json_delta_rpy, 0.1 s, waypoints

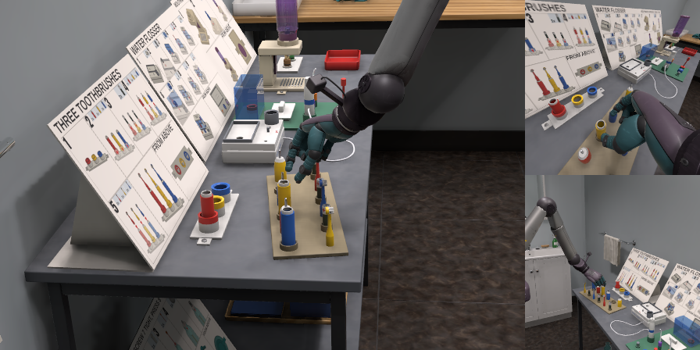R 586 -110 101, 51 8 -86, 16 -99 0, 23, tips 16 20 124, 15 74 125, 6 43 74, -10 41 66, -22 39 59. Base. Camera 817 1308 718, -11 -91 -40, -99 14 -5

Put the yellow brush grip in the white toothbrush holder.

{"arm": {"position": {"x": 16.7, "y": 3.7, "z": -28.0}, "rotation": {"roll": 0.4, "pitch": -0.2, "yaw": 0.1}, "grip": 0.17, "thumb": {"thumb_x": 0.0, "thumb_y": 4.0, "thumb_z": 0.0}, "index": {"index_x": 0.0, "index_y": -5.0, "index_z": 0.0}, "middle": {"middle_x": 0.1, "middle_y": 0.0, "middle_z": 0.3}, "ring": {"ring_x": 0.0, "ring_y": 0.0, "ring_z": -1.5}, "little": {"little_x": 0.3, "little_y": 0.0, "little_z": 0.0}}, "base": {"forward": 0.0, "left": -0.1, "turn_left": 0.0}}
